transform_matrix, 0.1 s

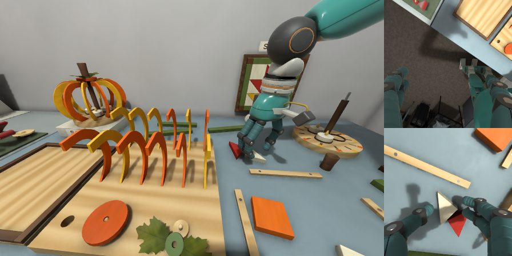R 363 -314 24, 0 0 -100, 7 100 0, 47, tips 0 -32 145, 12 31 147, -12 31 147. L 299 371 317, 0 0 -100, 0 -100 0, 126, tips 0 75 145, 12 -74 147, -12 -74 147. Base. Head -25 29. Camera 190 -39 235, 79 -37 -48, -43 -90 0
right matrix: -0.998 0.070 -0.002 0.363 0.070 0.998 0.002 -0.314 0.002 0.002 -1.000 0.024; gripper: 0.047; thumb: 0.000 -0.032 0.145; index: 0.012 0.031 0.147; middle: -0.012 0.031 0.147
left matrix: 1.000 0.002 0.005 0.299 0.002 -1.000 -0.002 0.371 0.005 0.002 -1.000 0.317; gripper: 0.126; thumb: 0.000 0.075 0.145; index: 0.012 -0.074 0.147; middle: -0.012 -0.074 0.147
base: 0.000 0.000 0.000
head: -0.441 0.499

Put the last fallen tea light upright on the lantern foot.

right matrix: -0.997 0.072 -0.003 0.363 0.072 0.997 0.002 -0.314 0.003 0.002 -1.000 0.007; thumb: 0.000 -0.033 0.145; index: 0.012 0.032 0.147; middle: -0.012 0.032 0.147
left matrix: 1.000 0.003 0.004 0.299 0.003 -1.000 -0.002 0.371 0.004 0.002 -1.000 0.316
